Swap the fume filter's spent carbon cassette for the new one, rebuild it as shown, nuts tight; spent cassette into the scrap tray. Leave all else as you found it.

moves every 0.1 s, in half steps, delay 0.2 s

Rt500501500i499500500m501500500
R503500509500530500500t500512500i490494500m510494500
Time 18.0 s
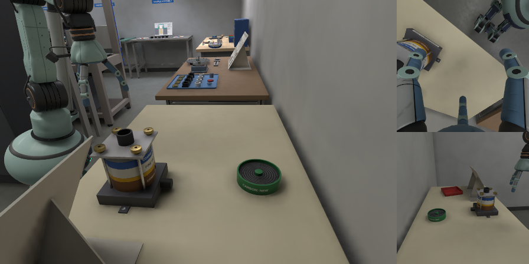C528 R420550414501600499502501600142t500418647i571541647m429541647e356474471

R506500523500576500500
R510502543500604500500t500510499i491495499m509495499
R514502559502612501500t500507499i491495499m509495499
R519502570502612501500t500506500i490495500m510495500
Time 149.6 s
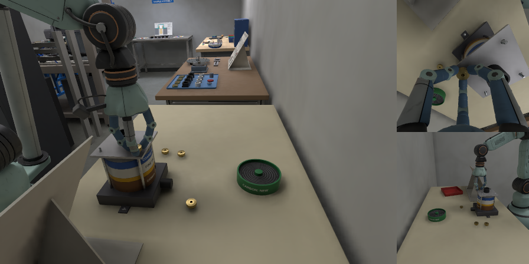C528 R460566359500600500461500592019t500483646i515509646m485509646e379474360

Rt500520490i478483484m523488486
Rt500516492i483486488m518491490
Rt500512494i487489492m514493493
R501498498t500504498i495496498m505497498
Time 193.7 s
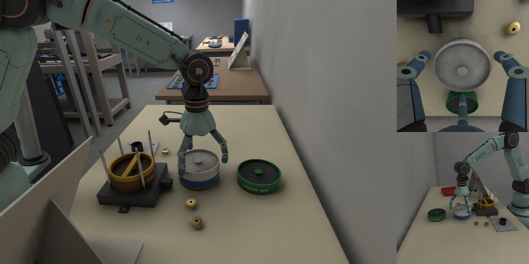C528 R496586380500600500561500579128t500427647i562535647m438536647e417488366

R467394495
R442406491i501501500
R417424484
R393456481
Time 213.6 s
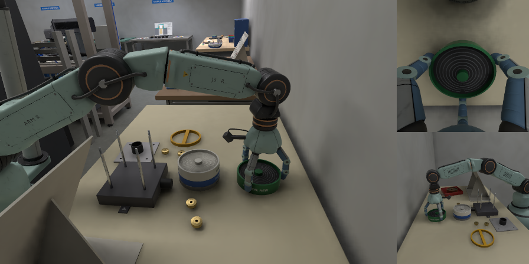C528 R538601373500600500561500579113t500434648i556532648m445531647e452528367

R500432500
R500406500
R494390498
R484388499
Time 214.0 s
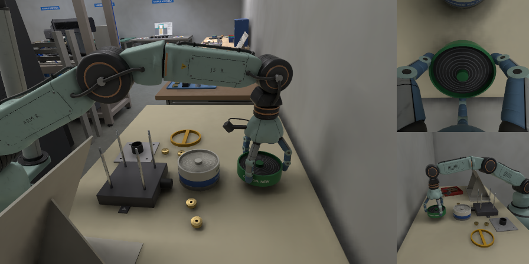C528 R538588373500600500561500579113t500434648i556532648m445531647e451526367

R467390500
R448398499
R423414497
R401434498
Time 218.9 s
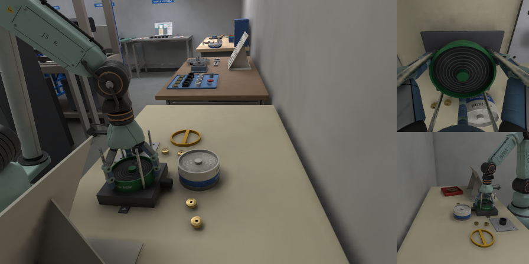C528 R450593372500600500561500579119t500431648i559533647m442533647e384475360

R500412500i503502499m496503499
R502394501
R502392501
R505400508t500498500i503502500m497502500
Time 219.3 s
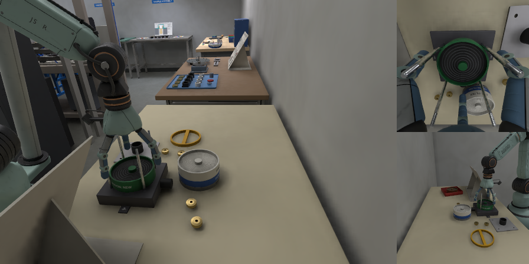C528 R450578372500600500561500579134t500425647i565537647m435537647e374474358

R515428531
R531460558
R545484589
R553496609
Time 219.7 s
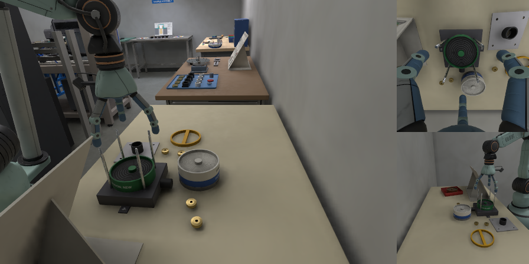C528 R453559376500600500561500579139t500423647i567539647m432539647e373474357

R558500619
R561502623
R561506623
R558510619
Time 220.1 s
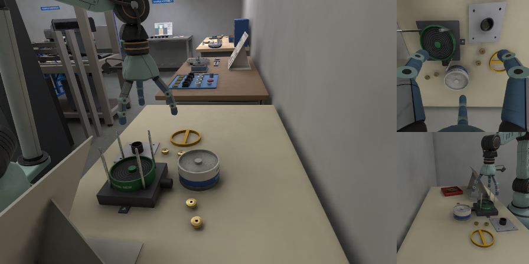C528 R464558399499600499561501579140t500422647i568539647m432539647e392477363

R555528613
R552548608
R543576588
R533598567
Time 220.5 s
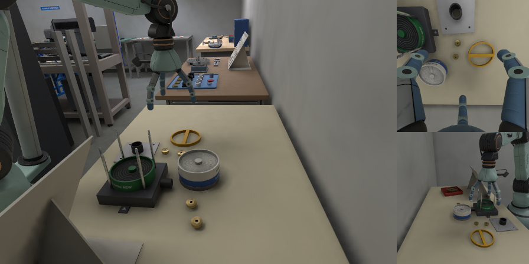C528 R476562424499600499561501579140t500422647i568539647m432539647e409485378

R522610543
R514612523
R506600509
R502582501501500498500
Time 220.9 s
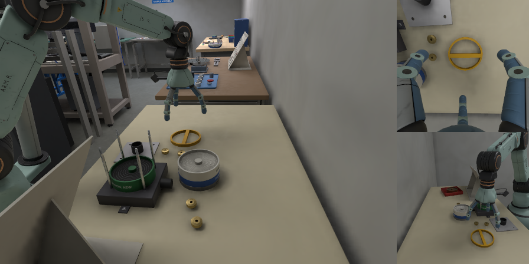C528 R483582437499600499561501579140t500422647i568539647m432539647e419494388

R498546499
R498516499
hold
hold
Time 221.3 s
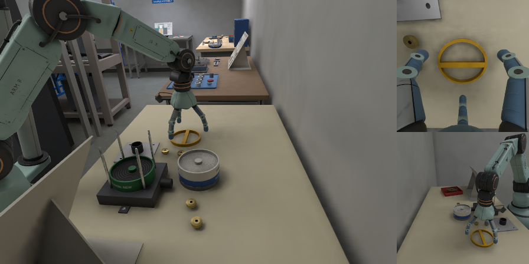C528 R483596438500600500561500579140t500422647i568539647m432539647e422497390

R500516500
R500532500t500506500i495497500m505497500
R500540500t500512500i490494500m510494500
R500534500i490495500m510495500
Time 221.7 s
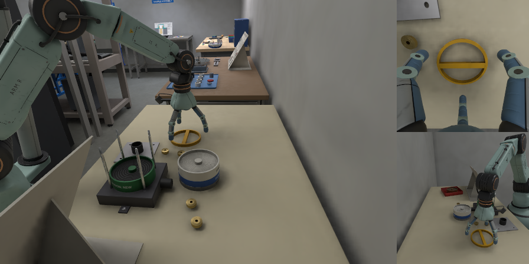C528 R483599438500600500561500579139t500423647i567539647m433539647e423498390

R500522500t500507499i491495499m509495499
Rt500497500i499500500m501500500
Rt500499501i494496501m507496501
Rt500506502i486492502m514492502
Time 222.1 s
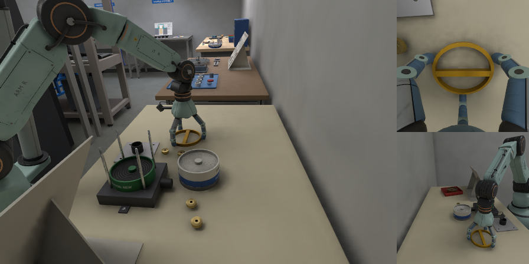C528 R483604438500600500561500579117t500434646i557533646m442533646e424499391

Rt500511502i482490502m518490502
hold
Rt500515500i479489500m521489500
hold
Rt500514500
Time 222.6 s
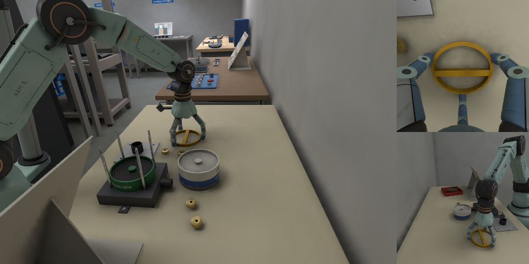C528 R483604438500600500561500579114t500434647i556532647m444532647e424499391

R500500500
R500486500
R500464500
R500434500
R499406497
R497392493
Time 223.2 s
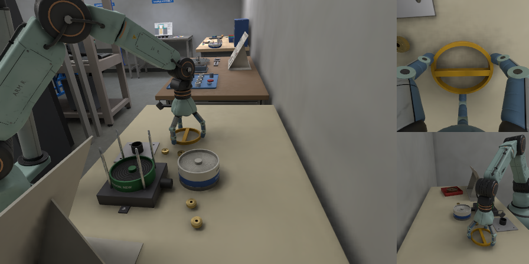C528 R483599438500600500561500579113t500434647i556532647m444532647e422497389

R493390486
R486390470
R477400451
R466416428
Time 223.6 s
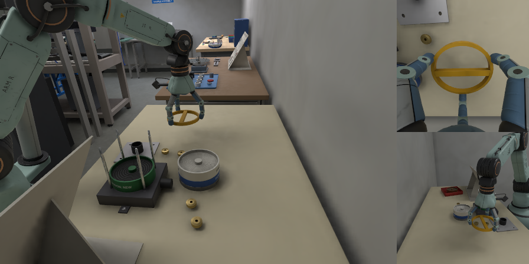C528 R482576436500600500561500579113t500434647i556532647m444532647e415490383

R456436409
R451462396
R445482387
R442494384
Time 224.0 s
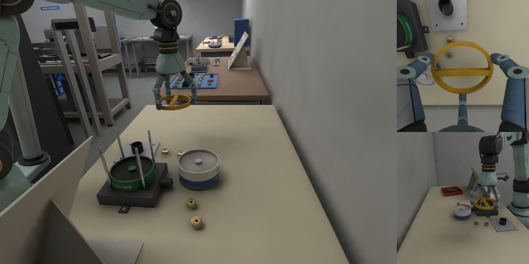C528 R474560419500600501561499579113t500434647i556532647m444532647e401480370

R444498385
R444500385
R445502387
R452502402
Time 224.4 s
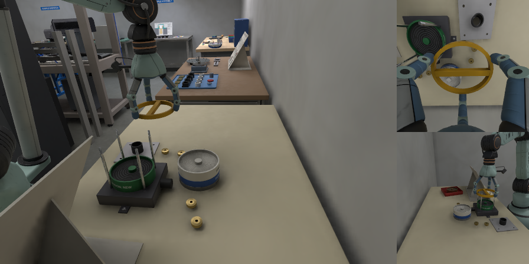C528 R462558394501600501561499579113t500434647i556532647m444532647e382475359

R464504424
R474516445
R482526462
R491520480
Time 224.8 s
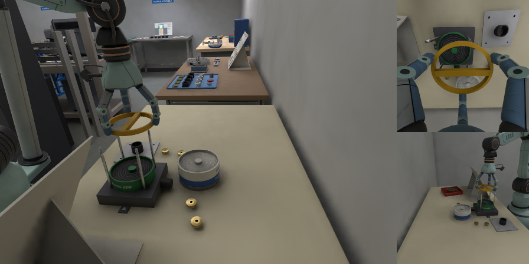C528 R452559375500600501561499579113t500434647i556532647m444532647e370473357

hold
hold
hold
R500504500
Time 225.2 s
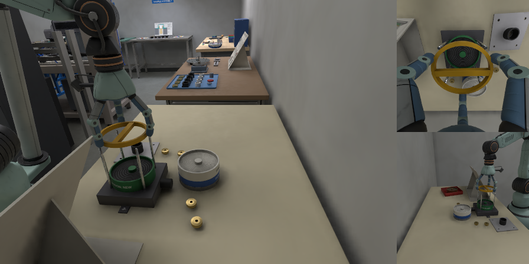C528 R450562372500600500561500579113t500434647i556532647m444532647e369473357

R500510500
R500522500m521490499
R500532500
R500532500
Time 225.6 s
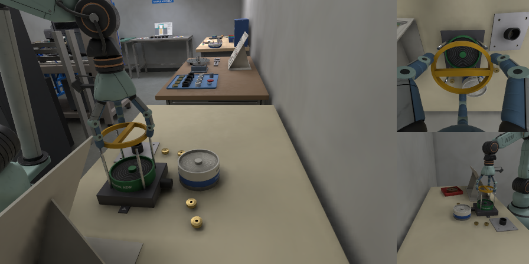C528 R450564372500600500561500579113t500434647i556532647m444532647e370473357

R500524500
R500512500
hold
hold
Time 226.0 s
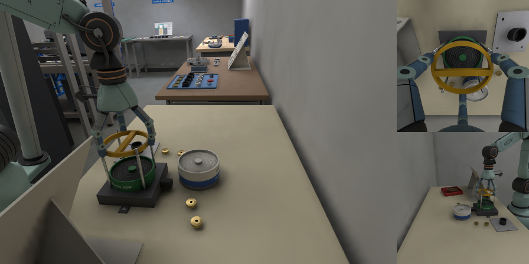C528 R450570372500600500561500579113t500434647i556532647m445532647e372474358

R500526500
R500550500
R500562500
R500564500
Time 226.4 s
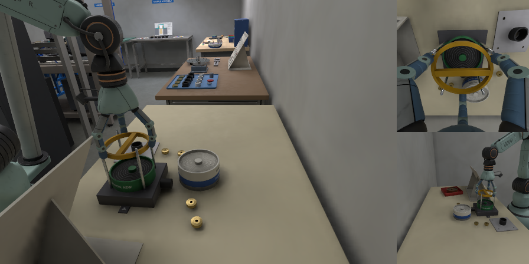C528 R450574372500600500561500579113t500434647i556532647m445532647e375474358

R500554500i479490499
R500538500
R500518500
hold
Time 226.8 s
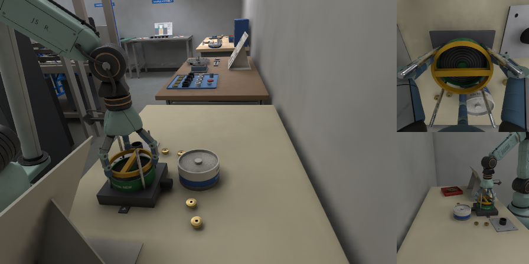C528 R451586372500600500561500579113t500434647i556532647m445532647e381474359

hold
Rt500511501i485493501m515492501
R500498500t500504501i495497501m505497501
Rt500499500i501500500m499501500
R500492500t500497500i503501500m498501500
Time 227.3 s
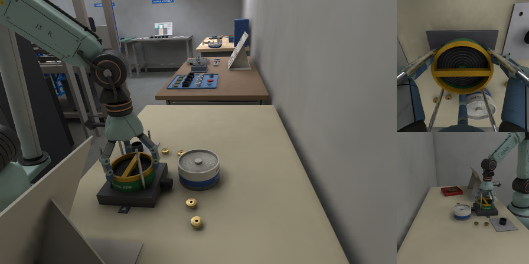C528 R451587372500600500561500579114t500434647i556532647m444532647e381474359

R500468500t500495500i504502500m496502500
R500440500t500491499i508505500m491505500
R498414499t500494500m493504500
R502398501i504503500
